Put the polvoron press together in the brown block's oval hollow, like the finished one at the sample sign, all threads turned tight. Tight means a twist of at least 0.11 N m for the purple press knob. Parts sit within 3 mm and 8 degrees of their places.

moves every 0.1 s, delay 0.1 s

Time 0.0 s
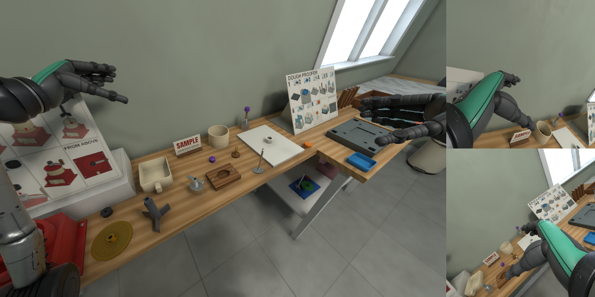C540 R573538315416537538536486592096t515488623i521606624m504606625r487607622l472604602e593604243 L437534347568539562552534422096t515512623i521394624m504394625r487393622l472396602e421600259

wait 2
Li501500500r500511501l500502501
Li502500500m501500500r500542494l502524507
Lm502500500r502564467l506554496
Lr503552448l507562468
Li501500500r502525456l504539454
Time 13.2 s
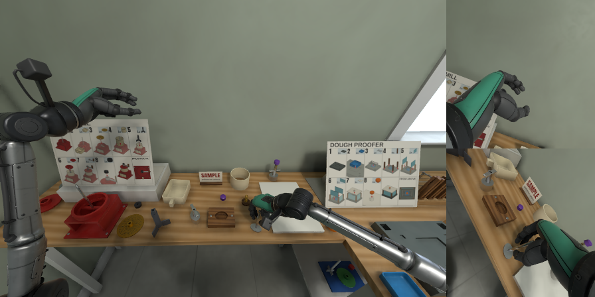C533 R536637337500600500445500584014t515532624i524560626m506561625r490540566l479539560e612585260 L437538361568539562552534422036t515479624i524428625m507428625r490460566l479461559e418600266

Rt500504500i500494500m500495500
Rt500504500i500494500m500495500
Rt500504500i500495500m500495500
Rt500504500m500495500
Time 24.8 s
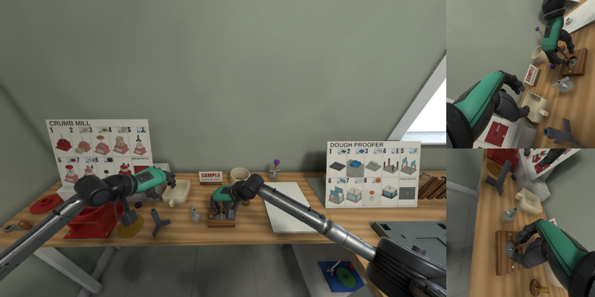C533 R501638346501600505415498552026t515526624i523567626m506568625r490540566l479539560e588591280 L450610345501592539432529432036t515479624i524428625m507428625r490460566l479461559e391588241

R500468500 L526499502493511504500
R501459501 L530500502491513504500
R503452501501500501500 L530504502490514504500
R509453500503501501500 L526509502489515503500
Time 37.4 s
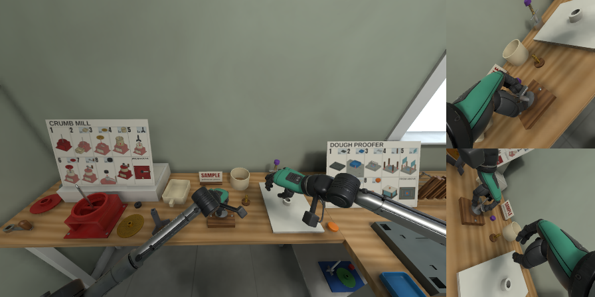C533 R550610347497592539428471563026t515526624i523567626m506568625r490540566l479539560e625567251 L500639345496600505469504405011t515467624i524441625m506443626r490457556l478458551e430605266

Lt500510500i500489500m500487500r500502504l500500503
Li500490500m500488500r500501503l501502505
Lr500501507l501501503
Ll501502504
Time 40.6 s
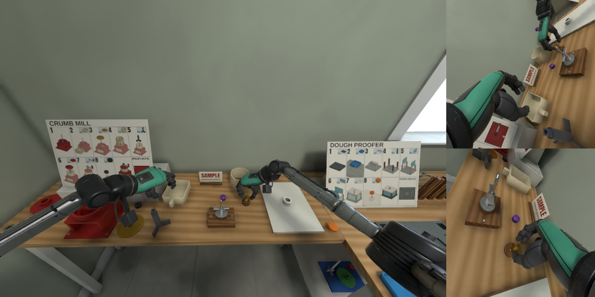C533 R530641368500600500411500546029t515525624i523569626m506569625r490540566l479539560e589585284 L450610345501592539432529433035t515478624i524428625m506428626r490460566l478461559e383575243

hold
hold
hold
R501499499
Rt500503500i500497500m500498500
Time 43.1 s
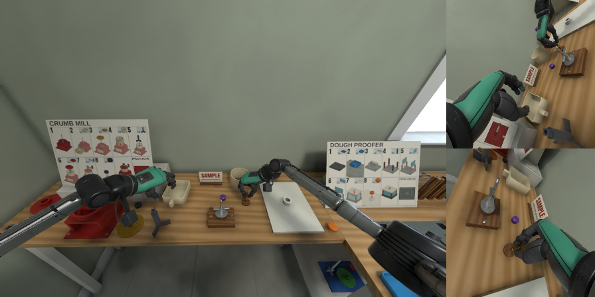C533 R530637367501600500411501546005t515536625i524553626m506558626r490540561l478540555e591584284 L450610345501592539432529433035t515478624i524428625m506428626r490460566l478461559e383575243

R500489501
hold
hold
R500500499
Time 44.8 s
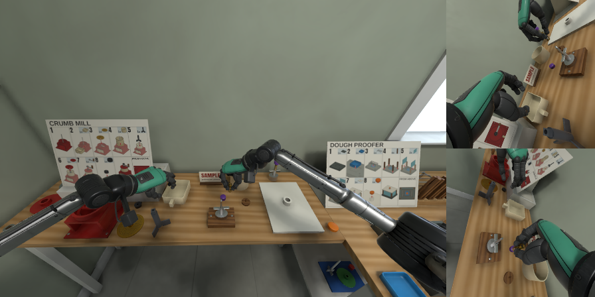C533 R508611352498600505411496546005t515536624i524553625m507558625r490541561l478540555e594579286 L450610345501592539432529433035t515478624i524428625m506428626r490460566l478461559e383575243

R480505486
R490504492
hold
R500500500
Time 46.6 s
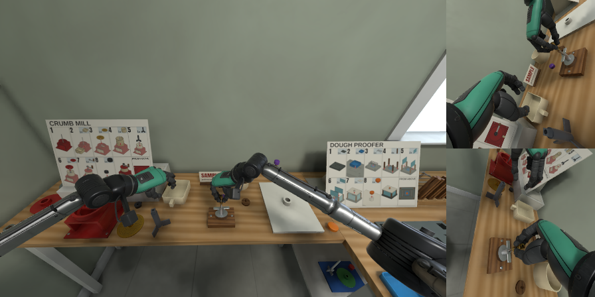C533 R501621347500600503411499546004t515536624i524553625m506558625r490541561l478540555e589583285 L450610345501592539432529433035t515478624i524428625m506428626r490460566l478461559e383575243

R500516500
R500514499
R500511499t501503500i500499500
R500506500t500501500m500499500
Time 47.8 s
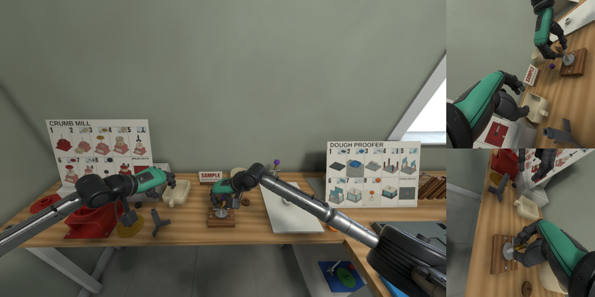C533 R501629347500600503411499546023t515527624i524564625m507567625r490541562l478540557e589586283 L450610345501592539432529433035t515478624i524428625m506428626r490460566l478461559e383575243

Rr500500502l500500502
Rl500500501
R500494500r500500502l500500501 L504502502500497499500
R500486500e503493504 L511506506500493497500
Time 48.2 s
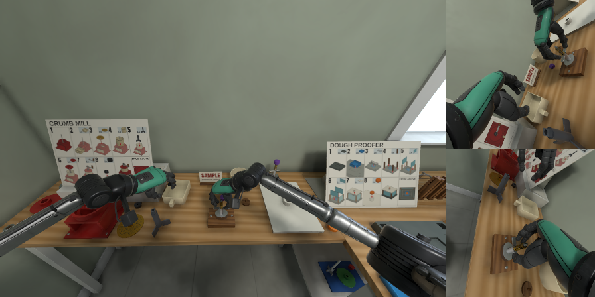C533 R501628347500600503411499546029t515525624i524569625m507569626r490541564l479539559e589586283 L450610345500592539432529433035t515478624i524428625m506428626r490460566l478461559e383575243

R500474501r500499501 L519510510499489495500t500501500i500499500m500499500
R501464500r500499501 L526511513499486493500t501500500i499500500
R512463499503502502500 L530510515499484492500t500501500i500499500m500498500
R529471496508505504500 L532506516498483492500m500500499
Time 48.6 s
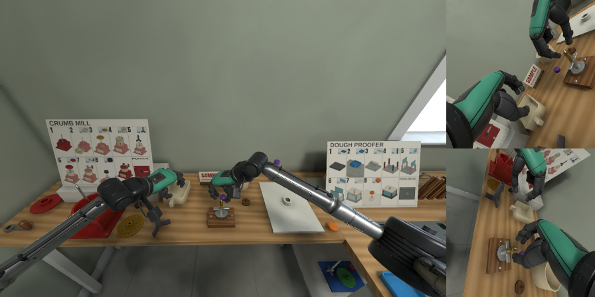C533 R502616347500600504412498547029t515525624i524569625m507569626r490540566l479539559e590582285 L459614350502593538447533422036t515479624i523428625m506428626r490460566l478461559e391587247

R544482494512507505500 L533503516498483492500t500502500i500498500m500499500
R552491494513509504500 L533501516498483492500t500501500i500499500
R554498494512509503500 L533502517497483492500t500501500i500499500m500498500
R553501494511509502500 L532501517497482491500m500499500
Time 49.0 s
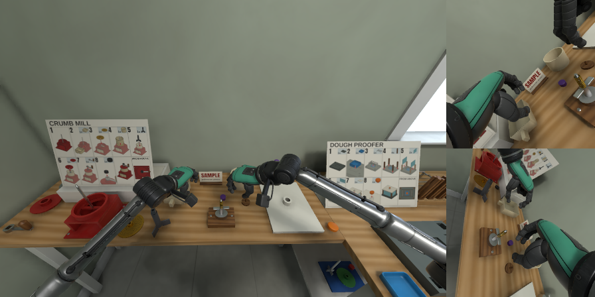C533 R520609345495598521418484555029t515525624i524569625m507569626r491540566l479539559e606579274 L472616357504594535472535410038t515480624i524426625m506427626r490460566l478461559e409602254

R553501494510509501500 L531502517497482492500t500501500i500499500m500499500
R553501494509510500500 L530504516496483492500
R550501495507509500500 L529507515495483493500t500502500i500499500m500499500e538500521
R545501496504508501500 L528511514494483495500t500501500m500500499e528492526
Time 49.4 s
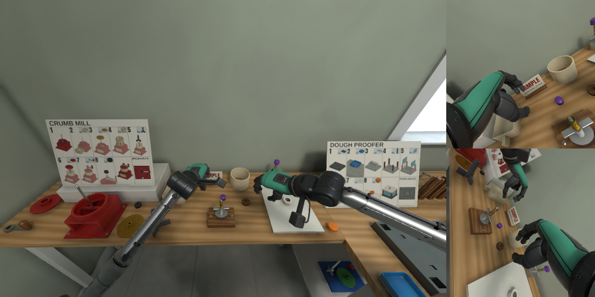C533 R542610343497593536426474562029t515525624i524569625m507569626r491540566l479539559e622570256 L485618364508595530500531405040t515480624i524426625m506426625r490460566l478461559e430608261

R536500497501506501500 L524514514493483497500t500502500i500499500m500499500e522487529
R527500498500505500500 L520517512491483498500t500501500e520484529
R516500499 L516521510490483499500i500499500m500498500e524485525
R507500500 L514523509490484500500m500499500e531487519
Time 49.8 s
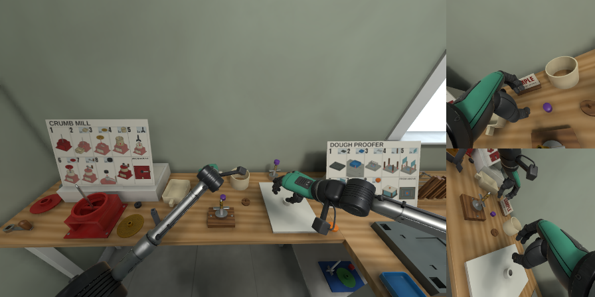C533 R557609342500592538432472568029t515525624i524569625m507569626r491540566l479539559e629558246 L495624369505598521525519405042t515482624i524425625m506425625r490460566l478461559e440603273

L513525508489485501500t500501500i500499500m500499500
L512525507488486501500
L511522505490488501500i500499500e526480517
L508517504493490501500e517479517
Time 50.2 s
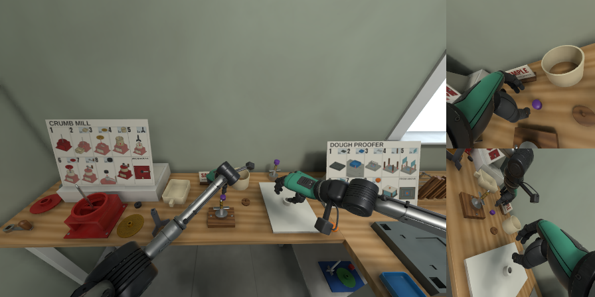C533 R558610342500592538432472568029t515525624i524569625m507569626r491540566l479539559e629557245 L500635371502600505545504411044t515483624i524424625m506424625r490460566l478461559e454597280

L503510503495494501500e510484512
L501504501e505493505
L500500500500499500500e501499501
hold
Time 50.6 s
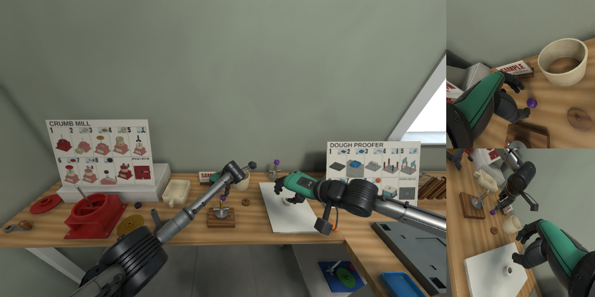C533 R558610342500592538432472568029t515525624i524569625m507569626r491540566l479539559e629557245 L502639372500600499552499415044t515483624i524423625m506424625r490460566l478461559e460591285

hold
hold
L500501500
L501507498e497500501
L501514497e496499502
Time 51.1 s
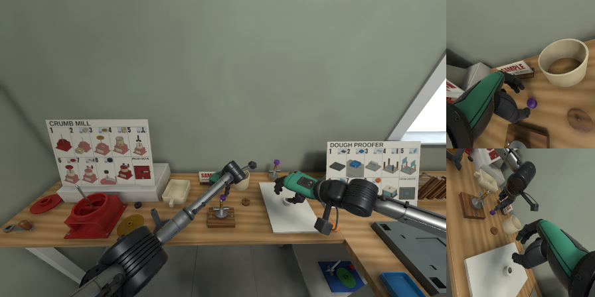C533 R558610342500592538432472568029t515525624i524569625m507569626r491540566l479539559e629557245 L502639372500600500552500415044t515483624i524423625m506424625r490460566l478461559e460591285

L500518498e496498503
L501519498e498497503
L500517499e499497502
L500512500e499498502
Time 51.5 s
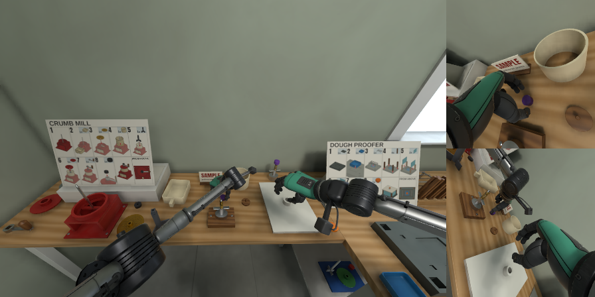C533 R558610342500592538432472568029t515525624i524569625m507569626r491540566l479539559e629557245 L502646371500600500552500415044t515483624i524423625m506424625r490460566l478461559e458590286

L500506500
hold
hold
hold
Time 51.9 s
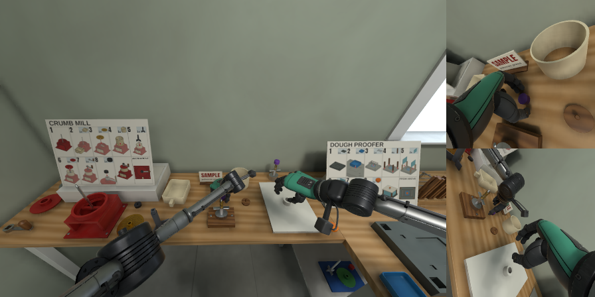C533 R558609342500592538432472568029t515525624i524569625m507569626r491540566l479539559e629557245 L502649371500600500552500415044t515483624i524423625m506424625r490460566l478461559e458589286

Lt500497500i500503500m500503500
Lt500495500i500505500m500505500
Lt500495500m500505500
Lt500495500i500505500m500505500
Lt500496500i500505500m500505500
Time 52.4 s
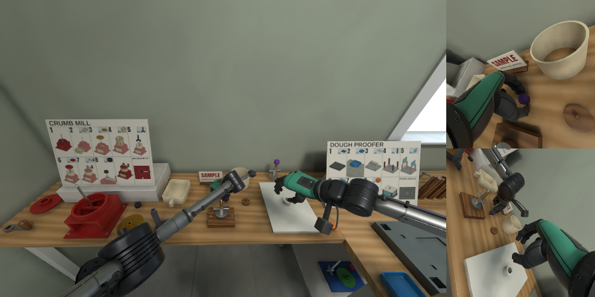C533 R558610342500592538432472568029t515525624i524569625m507569626r491540566l479539559e629557245 L502649371500600500552500415035t515478624i524428625m506428625r490460566l478461559e458589286

Lt500496500i500505500m500505500
Lt500496500i500505500m500505500
Lt500495500i500505500m500505500
Lt500495500i500505500m500505500
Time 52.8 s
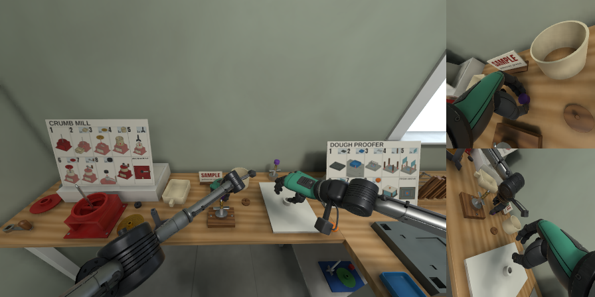C533 R558610342500592538432472568029t515525624i524569625m507569626r491540566l479539559e629557245 L502649371500600500552500415025t515474625i524434625m506434625r490460566l478461559e458589286

Lt500499500i500501500m500501500
Lt501494498i499502499m500502498r500500499
Lt501490497i499503499m500503498r500500497l501500497
hold
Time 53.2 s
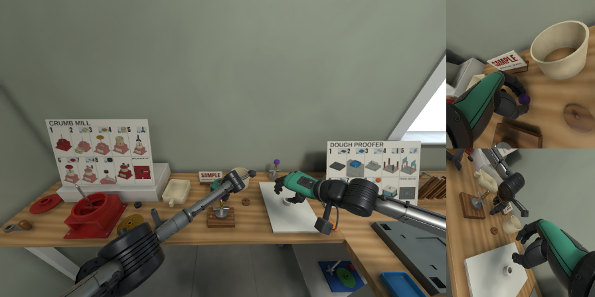C533 R558610342500592538432472568029t515525624i524569625m507569626r491540566l479539559e629557245 L502649371500600500552500415023t515473625i524435625m506435625r490460566l478461559e458589287

Li500505499m500505499r500500497
Lr500500497l501499497
L500495500
L500489500r500500497e494496504
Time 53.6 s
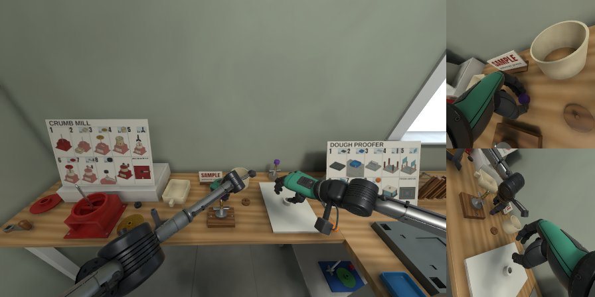C533 R558610342500592538432472568029t515525624i524569625m507569626r491540566l479539559e629557245 L502649371500600500552500415021t515472624i524435625m506436626r490460562l479460555e458589286

L500483500r500499497l500500498e491493506
L499480500e492493506
L500482500r500499497l500500498
L500486500
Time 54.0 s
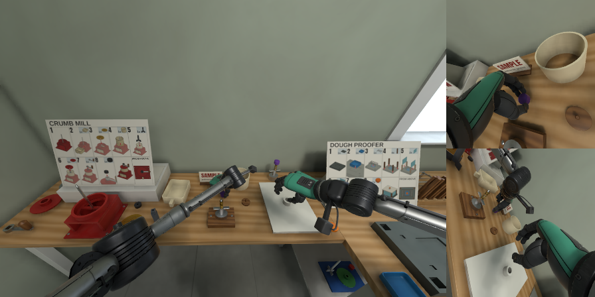C533 R558610342500592538432472568029t515525624i524569625m507569626r491540566l479539559e629557245 L502643371500600500552500415021t515472624i524435625m506436626r490459559l479460553e455587288

L500491500
Lr500499498l500499499
hold
hold
L500491497
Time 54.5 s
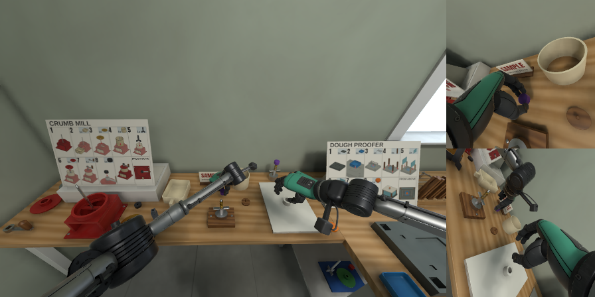C533 R558610342500592538432472568029t515525624i524569625m507569626r491540566l479539559e629557245 L502640371500600500552500415021t515472624i524435625m506436626r490458556l478459551e454587289

L500480493
L499469490
L499462488
L499458487
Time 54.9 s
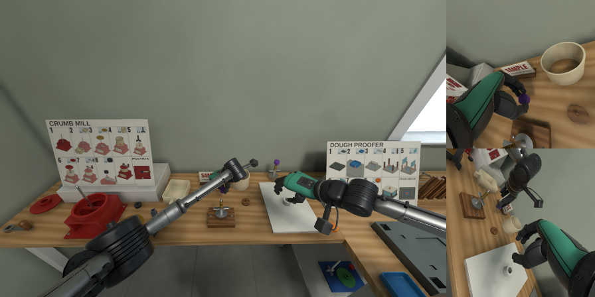C533 R558610342500592538432472568029t515525624i524569625m507569626r491540566l479539559e629557245 L502632369500600500552500415021t515472624i524435625m506436626r490458556l478459551e452587289

L499458485
L498465478e489497503
L497475471
L497490465
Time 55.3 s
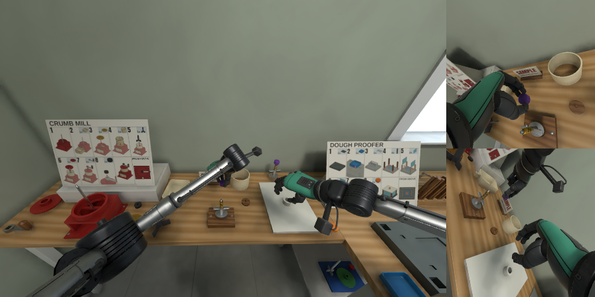C533 R558610342500592538432472568029t515525624i524569625m507569626r491540566l479539559e629557245 L501616362500600501552500415021t515472624i524435625m506436626r490458556l478459551e447586290

L497501464
L498507470
L499507479
L499505489499500501500
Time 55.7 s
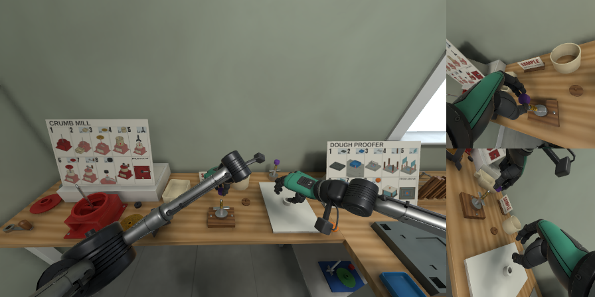C533 R558610342500592538432472568029t515525624i524569625m507569626r491540566l479539559e629557245 L501614348501600501552500415021t515472624i524435625m506436626r490458556l478459551e442590286

hold
L500500499
L500499499499500500500
hold
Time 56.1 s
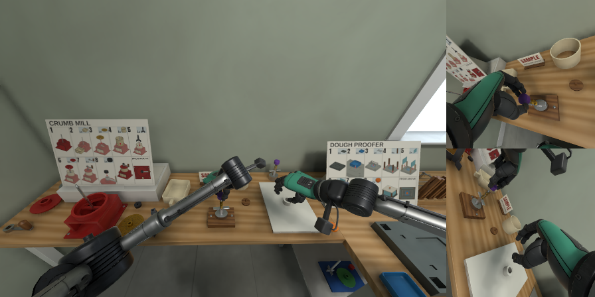C533 R558610342500592538432472568029t515525624i524569625m507569626r491540566l479539559e629557245 L500615345500600500552500415021t515472624i524435625m506436626r490458556l478459551e441592285

L500500500
hold
hold
L500502501
L500505502501500500500
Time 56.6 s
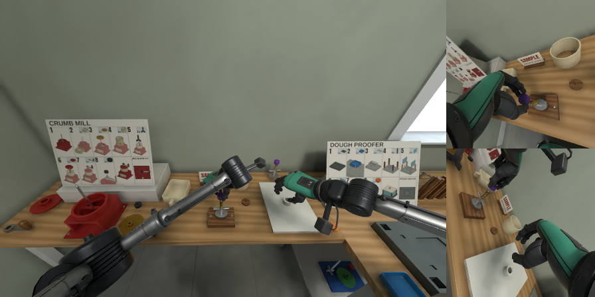C533 R558610342500592538432472568029t515525624i524569625m507569626r491540566l479539559e629557245 L500615345500600499552500415021t515472624i524435625m506436626r490458556l478459551e442592285

L500507502
L500507501
L500506500
L500505499
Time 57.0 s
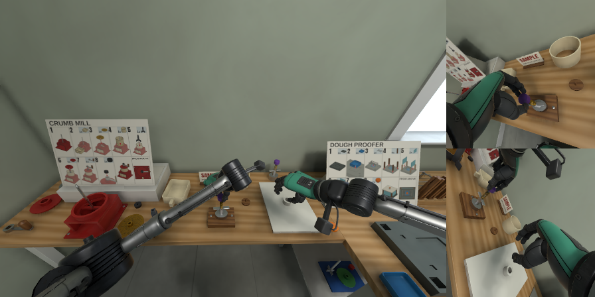C533 R558610342500592538432472568029t515525624i524569625m507569626r491540566l479539559e629557245 L500618346500600500552500415021t515472624i524435625m506436626r490458556l478459551e442592284

L500505500
L500506500
L500506500
hold
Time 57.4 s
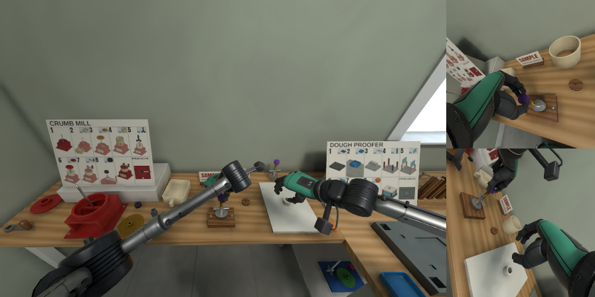C533 R558610342500592538432472568029t515525624i524569625m507569626r491540566l479539559e629557246 L500619347500600501552501415021t515472624i524435625m506436625r490458556l478459551e442593284

hold
R500500500
hold
hold
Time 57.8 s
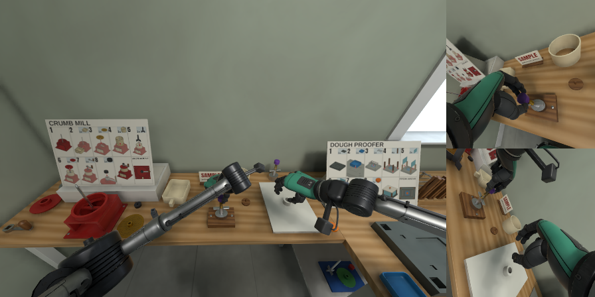C533 R558610342500592538432472568029t515525624i524569625m507569626r491540566l479539559e629557245 L500620346500600500552500415020t515471624i524436625m506437625r490458556l478459551e441593284

hold
hold
L500500498
L500501497
hold
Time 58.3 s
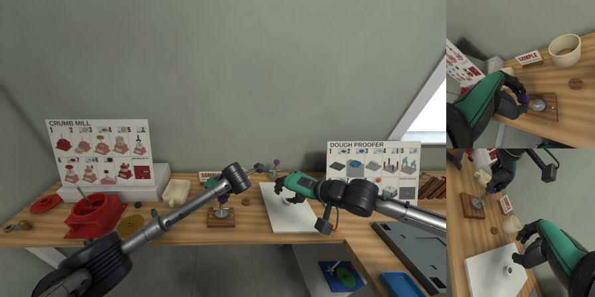C533 R558610342500592538432472568029t515525624i524569625m507569626r491540566l479539559e629557245 L500620346500600500552500415020t515471624i524436625m506436625r490458556l478459551e441593284

hold
hold
L500500499502500500500
L500500499504500500500t501493499i498505499m500504498r500499500l500499500
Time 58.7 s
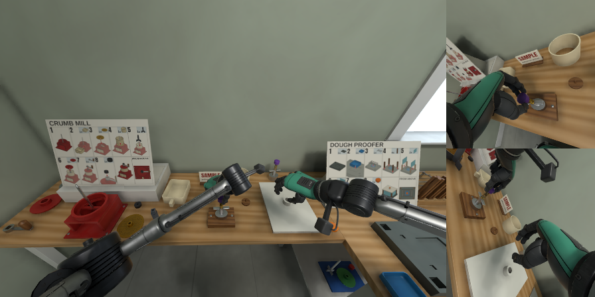C533 R558610342500592538432472568029t515525624i524569625m507569626r491540566l479539559e629557245 L500620345500600501552501415020t515471624i524436625m506436625r490458556l478459551e441593283

L500501499505500501500
L500501499505500501500e496499500
L500501499
L500502499501500500500
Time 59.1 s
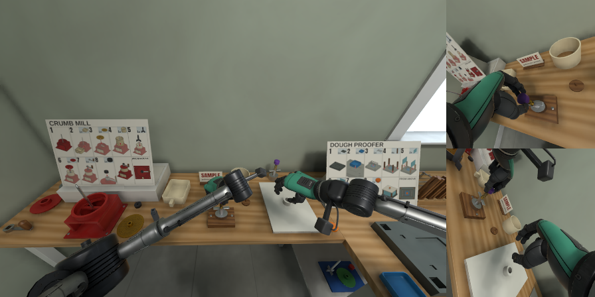C533 R558610342500592538432472568029t515525624i524569625m507569626r491540566l479539559e629557245 L500621345499600508552507415021t515472624i523436625m506437625r490457556l478458551e440594283

hold
hold
hold
L500501501498500500500
L500501501495500500500
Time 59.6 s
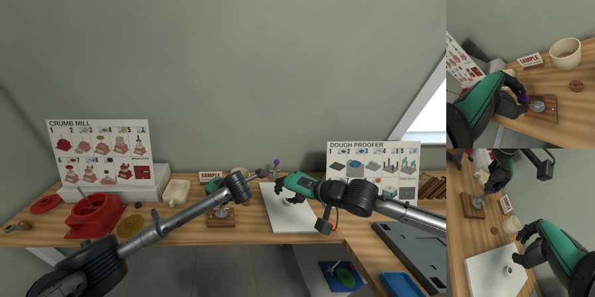C533 R558610342500592538432472568029t515525624i524569625m507569626r491540566l479539559e629557245 L501621345499600508552507415020t515472624i523436625m506437625r490457556l478458551e439594283

L500501501494500500500
L499501501495502499500
L499501501497512500500
L500501500498524500500
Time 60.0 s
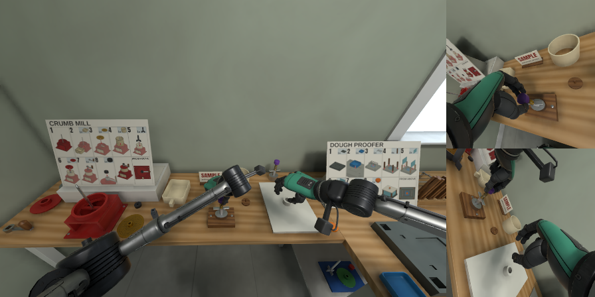C533 R558610342500592538432472568029t515525624i524569625m507569626r491540566l479539559e629557245 L500621345500600501550501413021t516472625i523436625m506437625r490457556l478458551e440593284

L500501499499538500500
L500501499500548500500t499491498m500502499e455491494
L500501499500553500500
L500501499499554499500
